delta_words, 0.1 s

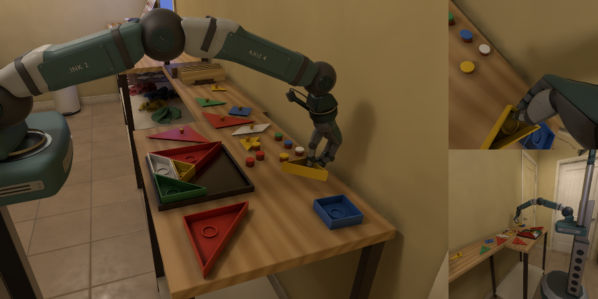R 238 460 753, -33 92 -19, 87 38 33, 0, tips 14 31 125, 19 42 117, 6 45 117. Base. Camera 532, 0 48 88, 100 1 0

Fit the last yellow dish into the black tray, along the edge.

R left 45 up 11 away 5 tipnear 2 ccw 8t501512496i501495497m500496498 B500500500
